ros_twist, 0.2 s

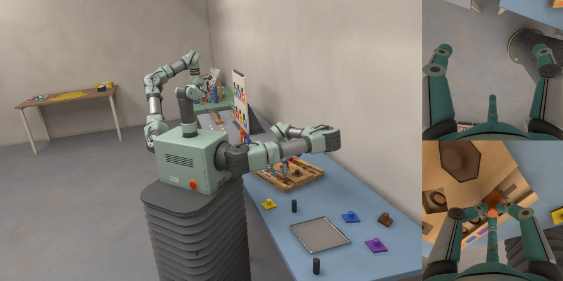R 412 -225 878, 0 0 -100, -98 18 0, 17, tips 0 -17 146, 14 8 146, -14 8 146. L 502 316 1216, 0 0 -100, 0 -100 0, 142, tips 0 82 147, 71 -41 147, -71 -41 147. Base. Camera -870 -787 1648, 74 56 -37, 57 -82 -11

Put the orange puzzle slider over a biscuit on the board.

right_twist: {linear: {x: 0.066, y: 0.135, z: 0.000}, angular: {x: 0.00, y: 0.00, z: 0.00}}
right_gripper: {position: 0.002}
right_thumb: {thumb_x: 0.000, thumb_y: 0.000, thumb_z: 0.000}
right_index: {index_x: 0.000, index_y: 0.000, index_z: 0.000}
right_middle: {middle_x: 0.000, middle_y: 0.000, middle_z: 0.000}
left_twist: {linear: {x: 0.000, y: 0.000, z: 0.000}, angular: {x: 0.00, y: 0.00, z: 0.00}}
left_gripper: {position: 0.142}
left_thumb: {thumb_x: 0.000, thumb_y: 0.000, thumb_z: 0.000}
left_index: {index_x: 0.000, index_y: 0.000, index_z: 0.000}
left_middle: {middle_x: 0.000, middle_y: 0.000, middle_z: 0.000}
cmd_vel: {linear: {x: 0.000, y: 0.000}, angular: {z: 0.00}}
